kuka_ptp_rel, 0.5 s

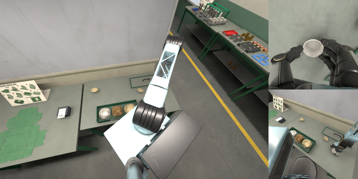R joints 64 74 -1 107 -41 -2 -16, 289 -481 44, 2 -1 -100, 99 -12 2, 66, tips 0 -46 176, 30 31 178, 0 43 178, -30 31 178. Torso joints 867. Base. Camera -8 157 1184, 40 -35 -85, -66 -75 0

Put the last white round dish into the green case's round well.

PTP_REL {A1 -0.67, A2 -8.25, A3 0.71, A4 7.39, A5 0.10, A6 1.05, A7 -0.25}
GRIP(50.9)
